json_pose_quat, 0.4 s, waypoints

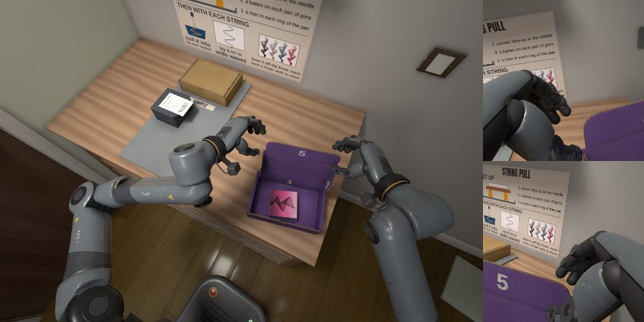R 676 -43 1108, 9 60 -79, 90 29 33, 36, tips 17 21 123, 26 73 125, 6 75 124, -15 75 121. L 609 161 1106, 45 -41 -80, -89 -33 -33, 39, tips 17 -19 124, 26 -75 125, 6 -75 125, -15 -75 121. Base. Camera 321 5 1636, 36 27 -89, 55 -84 -3
{"right": {"position": [0.676, -0.043, 1.108], "rotation": [0.131, -0.518, -0.793, -0.292], "gripper": 0.036, "thumb": [0.017, 0.021, 0.123], "index": [0.026, 0.073, 0.125], "middle": [0.006, 0.075, 0.124], "ring": [-0.015, 0.075, 0.121]}, "left": {"position": [0.609, 0.161, 1.106], "rotation": [0.027, 0.752, -0.577, 0.318], "gripper": 0.039, "thumb": [0.017, -0.019, 0.124], "index": [0.026, -0.075, 0.125], "middle": [0.006, -0.075, 0.125], "ring": [-0.015, -0.075, 0.121]}, "base": [0.000, 0.000, 0.000]}

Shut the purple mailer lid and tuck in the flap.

{"right": {"position": [0.664, -0.011, 1.127], "rotation": [0.000, -0.524, -0.801, -0.288], "thumb": [0.017, 0.020, 0.123], "middle": [0.006, 0.074, 0.124], "ring": [-0.015, 0.073, 0.121]}, "left": {"position": [0.619, 0.128, 1.126], "rotation": [-0.097, 0.759, -0.586, 0.267], "gripper": 0.033, "thumb": [0.017, -0.023, 0.124], "index": [0.026, -0.072, 0.125], "middle": [0.006, -0.074, 0.125], "ring": [-0.015, -0.074, 0.121]}}
